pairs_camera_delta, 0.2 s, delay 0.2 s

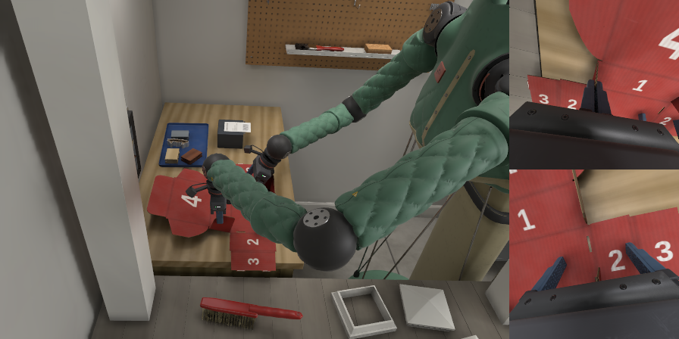R -25 61 1496, -53 67 51, -3 -62 78, 110. L -113 161 1283, -2 79 61, -3 -61 79, 3. Base. Camera 1771, 6 -78 -62

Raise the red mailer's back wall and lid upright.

R: position x=+1 y=+6 z=+5 rotation rx=-0.1 ry=-0.7 rz=+1.2 grip=+1 | L: position x=+35 y=-5 z=-3 rotation rx=-0.1 ry=-16.3 rz=+21.4 grip=-2 | base forward=+0 left=+0 turn_left=+0.0
